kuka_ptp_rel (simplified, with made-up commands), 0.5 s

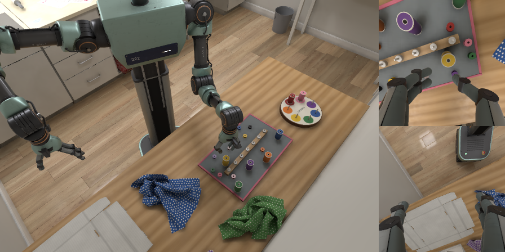R joints -19 110 112 -78 65 112, 417 -458 270, 0 0 -100, 0 100 0, 126, tips 0 -75 146, 12 74 147, -12 74 147. L joints 17 -6 96 -6 -112 95, 498 201 98, 0 0 -100, 10 -99 0, 39, tips 0 28 146, 12 -27 147, -12 -27 147. Torso joints 808. Base. Camera 1009 -134 1056, -58 18 -80, 34 94 -3

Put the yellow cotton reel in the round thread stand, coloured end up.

R: PTP_REL {A1 0.81, A2 -0.92, A3 0.47, A4 -0.84, A5 0.91, A6 0.48}
L: PTP_REL {A1 -0.32, A2 0.07, A3 0.60, A4 0.10, A5 -0.17, A6 -0.04}
L: GRIP(38.7)
SET_base({forward 34.2, left -21.9, turn_left 0.95})
